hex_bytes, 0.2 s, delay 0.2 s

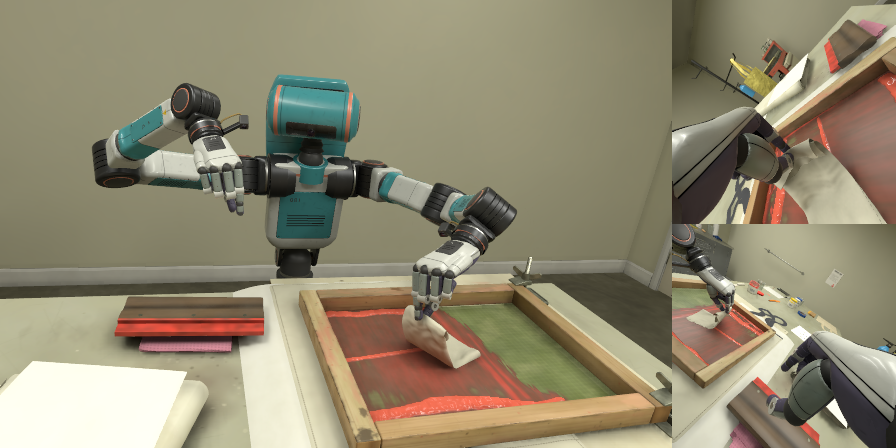R -157 296 874, 25 96 -11, 40 -21 -89, 21, tips 15 20 122, 15 75 123, 6 36 87, -9 31 78, -18 33 70. L 194 413 746, -9 95 -31, 80 26 55, 0, tips 16 -46 120, 18 -60 122, 7 -33 71, -8 -28 64, -17 -31 56. Camera 504, 3 34 94, 100 -10 0

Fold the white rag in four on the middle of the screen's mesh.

800800800800800800C708008008008008008008008008008008008008008008007F8800808800800800FFF800800800800800800800800800800800800800800800
